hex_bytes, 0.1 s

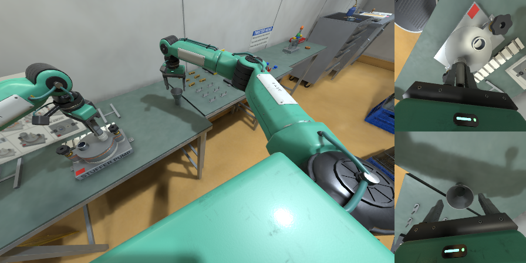R -120 416 670, 0 100 0, -99 0 14, 88. L -391 391 331, 0 100 0, -92 0 38, 20. Base. Camera 527, 0 77 64, 100 0 0

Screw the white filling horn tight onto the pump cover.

800800800800800800335800800800800800800AE0800800800
